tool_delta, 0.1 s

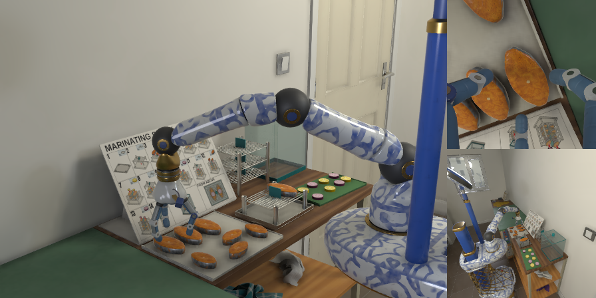R -149 643 1301, 1 100 0, -99 1 14, 78, tips 0 -48 147, 41 23 147, -40 24 146. Base. Camera 704, 0 30 95, 100 1 0

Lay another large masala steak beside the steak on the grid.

R500502505500500500501t500500500i500500500m500500500 B500500500
